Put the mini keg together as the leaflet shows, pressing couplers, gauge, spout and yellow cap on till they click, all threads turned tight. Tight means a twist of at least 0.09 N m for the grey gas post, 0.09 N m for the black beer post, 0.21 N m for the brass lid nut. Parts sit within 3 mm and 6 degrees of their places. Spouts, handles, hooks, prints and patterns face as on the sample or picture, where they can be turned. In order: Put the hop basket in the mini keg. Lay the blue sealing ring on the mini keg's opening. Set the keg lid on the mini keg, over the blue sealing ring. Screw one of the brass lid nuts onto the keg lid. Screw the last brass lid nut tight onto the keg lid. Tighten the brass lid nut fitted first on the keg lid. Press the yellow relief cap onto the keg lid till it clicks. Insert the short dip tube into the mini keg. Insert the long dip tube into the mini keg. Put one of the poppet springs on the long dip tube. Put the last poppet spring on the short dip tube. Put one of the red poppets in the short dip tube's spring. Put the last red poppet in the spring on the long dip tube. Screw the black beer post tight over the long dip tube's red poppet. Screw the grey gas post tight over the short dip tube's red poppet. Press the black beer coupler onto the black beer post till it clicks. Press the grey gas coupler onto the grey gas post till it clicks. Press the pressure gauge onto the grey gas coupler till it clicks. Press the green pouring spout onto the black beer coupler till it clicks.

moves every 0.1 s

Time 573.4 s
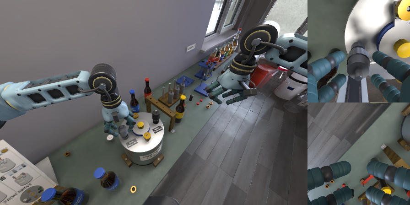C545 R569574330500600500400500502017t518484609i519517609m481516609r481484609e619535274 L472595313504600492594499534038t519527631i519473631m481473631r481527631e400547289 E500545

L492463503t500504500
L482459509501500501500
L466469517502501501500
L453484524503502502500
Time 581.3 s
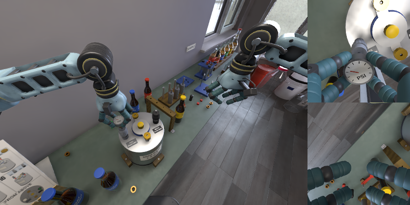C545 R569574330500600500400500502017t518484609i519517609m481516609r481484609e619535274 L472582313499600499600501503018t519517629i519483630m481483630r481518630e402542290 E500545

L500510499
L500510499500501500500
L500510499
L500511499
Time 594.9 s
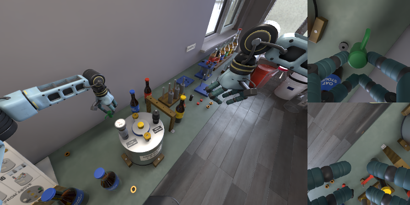C545 R569574329500600500400500502017t518484609i519517609m481516609r481484609e620535274 L443618357503600506406500534020t519517630i519481631m481495631r481506631e400555289 E500545

L521481491500549499500
L520481492500549500500
L520482492499550500500
L520482492499550500500
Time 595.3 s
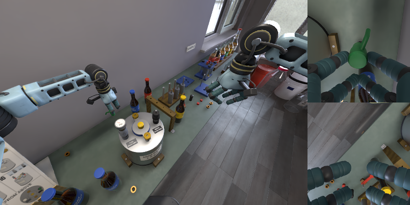C545 R569574329500600500400500502017t518484609i519517609m481516609r481484609e620535274 L449613355505600504435500576020t519517630i519481631m481495631r481506631e402552291 E500545

L521482492499550500500
L521482492500550500500
L521482492500550500500
L520482491500550500500
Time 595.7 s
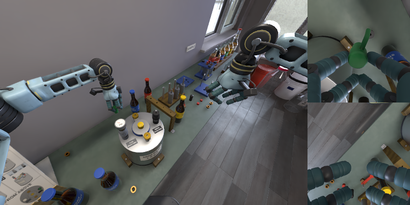C545 R569574329500600500400500502017t518484609i519517609m481516609r481484609e619535274 L457606352506600499496501600020t519517630i519481631m481495631r481506631e405550293 E500545

L520482491500550500500
L520481492500550500500
L521481492500550500500
L521482492500549500500e516490509
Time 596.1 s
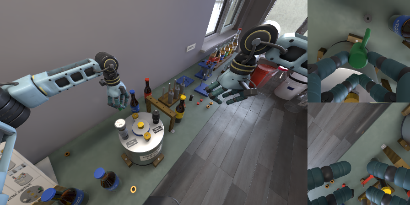C545 R569574329500600500400500502017t518484609i519517609m481516609r481484609e619535274 L464599350504600496552501585020t519517630i519481631m481495631r481506631e409549296 E500545

L521482491500549500500
L520482491500550500500
L520482491500550500500
L520482492500550500500
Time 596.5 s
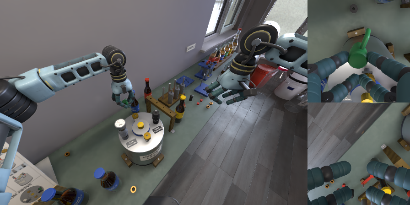C545 R569574329500600500400500502017t518484609i519517609m481516609r481484609e619535274 L471594347501600494591501542020t519517630i519481631m481495631r481506631e414546298 E500545

L520481492500549500500
L520482492500550500500
L521482491500550500500
L521482491500550500500t500491497i500518493
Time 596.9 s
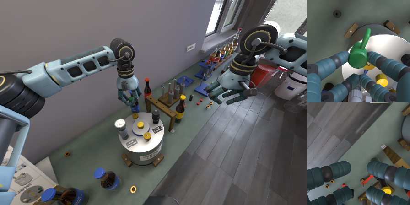C545 R569574329500600500400500502017t518484609i519517609m481516609r481484609e619535274 L478588345498600495599502484020t519517630i519481631m481495631r481506631e419543301 E500545

L520482491501549500500
L520482491501549500500
L520482491500550500500
L520482491500550500500e516482501
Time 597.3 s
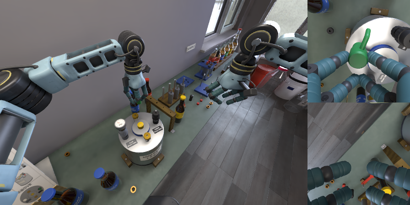C545 R569574329500600500400500502017t518484609i519517609m481516609r481484609e619535274 L485582342495600498573502432020t519517630i519481631m481495631r481506631e425541302 E500545

L520482491500550499500e515481500
L519481491500550499500
L519482491500550500500
L519482491500550500500e514489500
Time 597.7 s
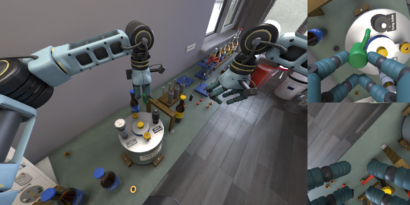C545 R569574329500600500400500502017t518484609i519517609m481516609r481484609e619535274 L492575339495600501523502403020t519517630i519481631m481495631r481506631e429535302 E500545

L520485492500549499500e513486499
L520489492500549499500
L519498491500548499500
L517508492501545500500
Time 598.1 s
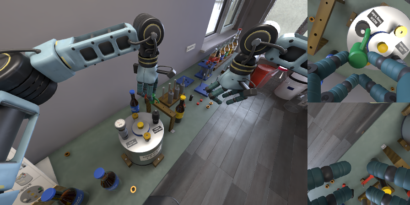C545 R569574329500600500400500502017t518484609i519517609m481516609r481484609e619535274 L499572337496600504466502406020t519517630i519481631m481495631r481506631e434532302 E500545

L512519494500533499500
L506524496500520499500
L502519497
L500510498
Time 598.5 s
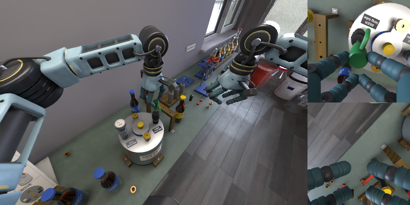C545 R569574329500600500400500502017t518484609i519517609m481516609r481484609e619535274 L503578336498600505439503421020t519517630i519481631m481495631r481506631e434536303 E500545

hold
hold
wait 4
L498500499
L497500499
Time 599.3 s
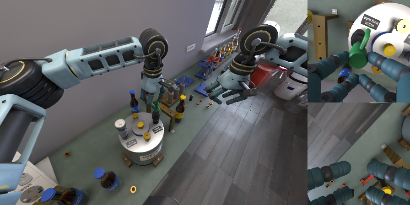C545 R569574329500600500400500502017t518484609i519517609m481516609r481484609e619535274 L503579336498600505439503421020t519517630i519481631m481495631r481506631e434536303 E500545

hold
L498499499
hold
hold
L501503498500500501500
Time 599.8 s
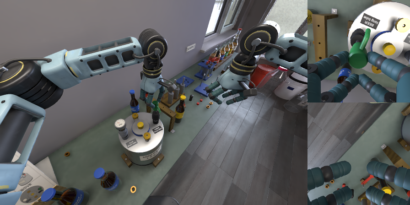C545 R569574329500600500400500502017t518484609i519517609m481516609r481484609e619535274 L503579336498600505439503421020t519517630i519481631m481495631r481506631e434536303 E500545

L501507498
L501509498500499501500
L500509499
L500508499
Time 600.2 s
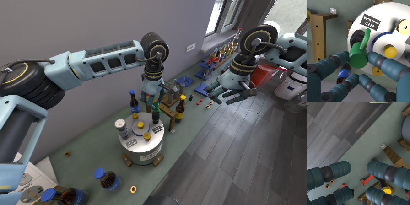C545 R569574329500600500400500502017t518484609i519517609m481516609r481484609e619535274 L503582336497600505439502421020t519517630i519481631m481495631r481506631e434537304 E500545

L499508499
hold
hold
L499500499
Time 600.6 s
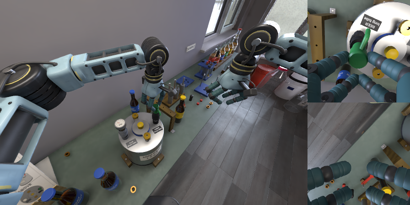C545 R569574329500600500400500502017t518484609i519517609m481516609r481484609e619535274 L503584336497600505439502421020t519517630i519481631m481495631r481506631e434538304 E500545

hold
hold
Lt500483494i500530485m500527483r500473484
Lt500473486i500542471m500538467r500462468
Lt500470483i500545466m500541461r500459462
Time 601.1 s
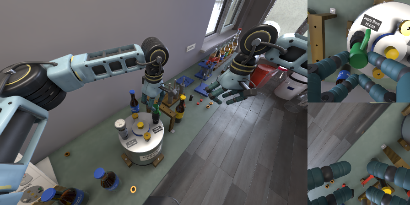C545 R569574329500600500400500502017t518484609i519517609m481516609r481484609e619535274 L503584336497600505439502420019t519517630i519482630m481495631r481505630e434538304 E500545

Li500545466m500541461r500459462
Lt500470483
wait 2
L499503499500501500500
L499506499500502500500
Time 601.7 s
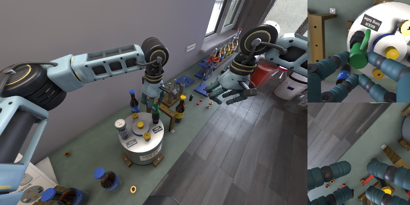C545 R569574329500600500400500502017t518484609i519517609m481516609r481484609e619535274 L503585336497600505439502421018t519516630i519482630m481496630r481505630e434538304 E500545

L499509499
L499510499
L499512499
L499514499
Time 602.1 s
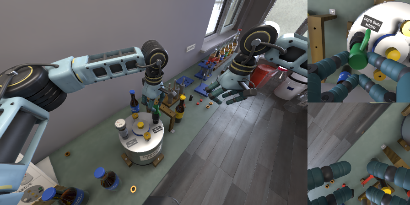C545 R569574330500600500400500502017t518484609i519517609m481516609r481484609e619535274 L503586336498600505438503421018t519516630i519482630m481496630r481505630e434539305 E500545

L499514499t500470483i500544468
hold
L499513500
hold
hold
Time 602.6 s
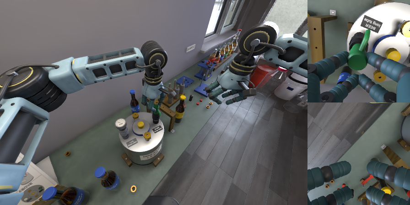C545 R569574330500600500400500502017t518484609i519517609m481516609r481484609e619535275 L504586337499600505438503421018t518515629i519481630m481496630r481505630e434540305 E500545

L499514500
L499515500
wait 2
L499509500t500476488i500540476m500537470r500464470
L499504500t500481492i500533483m500530478r500470478
L499500500t500487496i500525490m500523486r500477486
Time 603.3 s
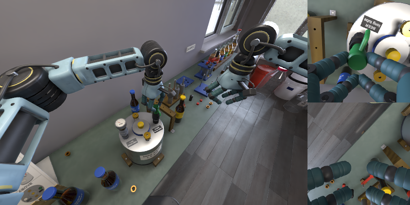C545 R569574330500600500400500502017t518484609i519517609m481516609r481484609e619535275 L503586337499600504438503421018t518515629i519481630m481496631r481505630e434540305 E500545

L499497500t500492498i500516495m500515492r500485492
L499496499t500494499i500512497m500512494r500488494
L499495499t500495499i500509498m500509496r500491496
Lt500496499i500507498m500508496r500493497
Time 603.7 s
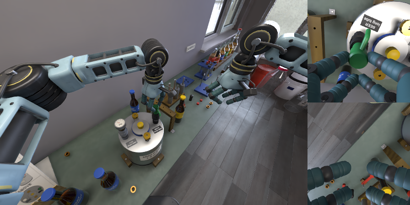C545 R569574330500600500400500502017t518484609i519517609m481516609r481484609e619535274 L503585336497600504438502422021t519518630i519481631m481494631r481506631e434539304 E500545

Lt500496499i500506498m500506497r500494497
Lt500496499i500505499m500506498r500495498
Lt500497499i500504499m500505498r500496498
hold
Li500504499m500504498
Lt500499499i500502499m500502499r500498499
Lt500499500i500501500m500500501r500499500
Lt500502500i500498500m500498500r500502500
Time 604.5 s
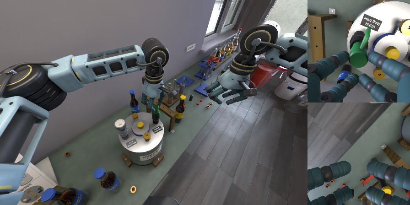C545 R569574329500600500400500502017t518484609i519517609m481516609r481484609e619535274 L503585336497600505438502422023t519519631i519480631m481493632r481507631e434539304 E500545

Lt500504500i500496500m500496500r500504500
Lt500511500i500489500m500485499r500516500
Lt500509500i500491500m500481499r500519500
Lt500503501i500497500r500515500
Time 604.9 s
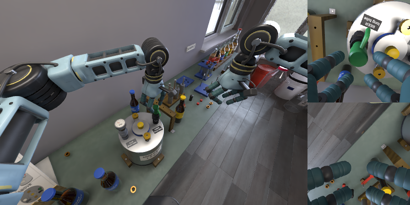C545 R569574329500600500400500502017t518484609i519517609m481516609r481484609e619535274 L503585336497600505438502422040t519528631i519472631m481481631r481519631e434539304 E500545

Lt500499500i500501500
hold
Lm500499500
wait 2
L499489499
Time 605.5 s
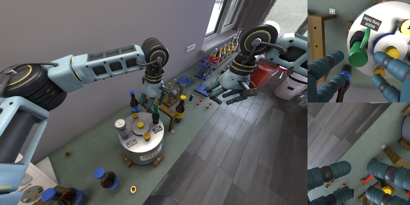C545 R569574329500600500400500502017t518484609i519517609m481516609r481484609e619535274 L503585336497600505438502422039t519527631i519472631m481473631r481527631e434539304 E500545

L498479498500498500500
L495473494500488500500
L490476490499477500500
L486483487499466499500
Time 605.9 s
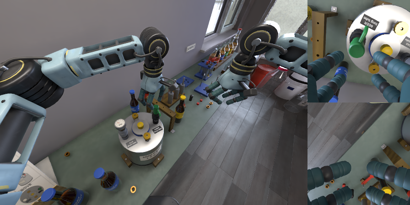C545 R569574329500600500400500502017t518484609i519517609m481516609r481484609e619535274 L502577334497600504448502415039t519527631i519472631m481473631r481527631e434535303 E500545

L483490485499460498500e484491494
L482494484499457498500
L482496484499456498500
L482496483499456498500
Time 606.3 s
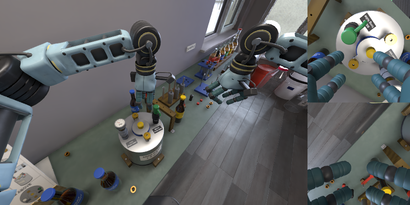C545 R569574329500600500400500502017t518484609i519517609m481516609r481484609e619535274 L497574330498600502493502400039t519527631i519472631m481473631r481527631e428532301 E500545

L482497484499456498500
L483497484499459498500
L485497486499464498500
L490498490499475499500
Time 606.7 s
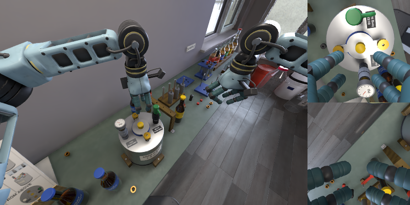C545 R569574330500600500400500502017t518484609i519517609m481516609r481484609e619535274 L491573324500600500541500409039t519527631i519472631m481473631r481527631e420531298 E500545

hold
hold
hold
hold
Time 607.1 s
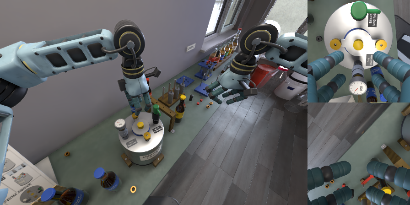C545 R569574330500600500400500502017t518484609i519517609m481516609r481484609e619535274 L490573323500600500551500414039t519527631i519472631m481473631r481527631e419531298 E500545

hold
L488497500
L475495501
L459493502e470501485
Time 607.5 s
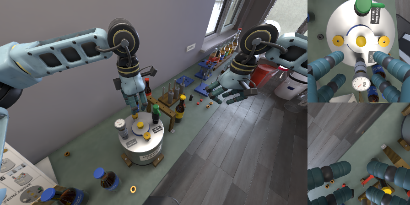C545 R569574330500600500400500502017t518484609i519517609m481516609r481484609e619535274 L485572324500600500551500414039t519527631i519472631m481473631r481527631e416531296 E500545

L449492502e464502480
L443491502
L441490502
L440489502
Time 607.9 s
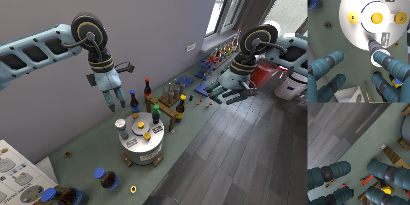C545 R569574330500600500400500502017t518484609i519517609m481516609r481484609e620535274 L467569325501600500551500414039t519527631i519472631m481473631r481527631e404533289 E500545

L440489502
L439490502
L439490503
L439490503
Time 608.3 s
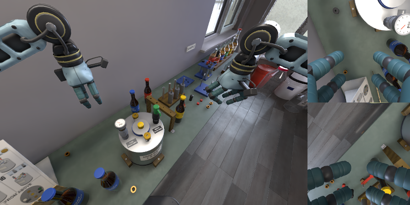C545 R569574330500600500400500502017t518484609i519517609m481516609r481484609e620535274 L446566326501600500551499414039t519527631i519472631m481473631r481527631e393536279 E500545

L440490503e481505475
L441490502e484504477
L444490502e487503479
L452491502
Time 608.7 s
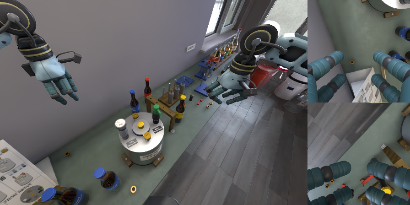C545 R569574330500600500400500502017t518484609i519517609m481516609r481484609e620535274 L427563327501600500551499414039t519527631i519472631m481473631r481527631e387538271 E500545

L462493502
L477496501
hold
hold
